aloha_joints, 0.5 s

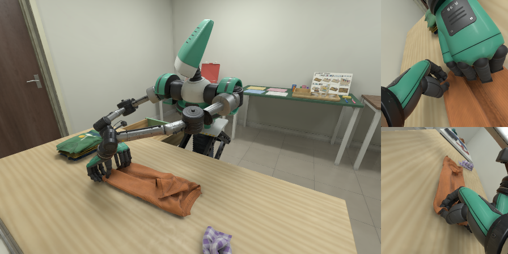R joints 61 53 -54 98 102 -66 -55, 506 -139 797, 1 12 -99, 8 99 12, 0, tips 16 43 122, 21 56 125, 5 55 124, -12 52 122, -28 54 109. L joints 90 -9 -79 32 96 -63 -47, 617 -133 796, -1 8 -100, -16 98 8, 1, tips 17 -42 121, 21 -59 125, 4 -58 125, -13 -55 122, -28 -57 109. Torso joints 173. Base. Camera 948 515 1286, -78 -50 -38, -53 84 -1
[1.575, -0.158, -1.382, 0.557, 1.678, -1.094, -0.821, 0.01, 0.017, -0.042, 0.121, 0.021, -0.059, 0.125, 0.004, -0.058, 0.125, -0.013, -0.055, 0.122, -0.028, -0.057, 0.109, 1.062, 0.919, -0.935, 1.702, 1.774, -1.156, -0.968, 0.00, 0.016, 0.043, 0.122, 0.021, 0.056, 0.125, 0.005, 0.055, 0.124, -0.012, 0.052, 0.122, -0.028, 0.054, 0.109, 0.173, 0.000, 0.000, 0.000]

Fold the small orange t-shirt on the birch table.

[1.575, -0.158, -1.382, 0.555, 1.678, -1.094, -0.822, 0.00, 0.017, -0.053, 0.117, 0.021, -0.050, 0.122, 0.004, -0.055, 0.123, -0.013, -0.055, 0.122, -0.028, -0.056, 0.109, 1.056, 0.931, -0.923, 1.703, 1.792, -1.161, -0.980, 0.22, 0.015, 0.026, 0.125, 0.021, 0.067, 0.126, 0.004, 0.065, 0.126, -0.012, 0.066, 0.122, -0.028, 0.066, 0.109, 0.173, 0.000, 0.000, 0.000]
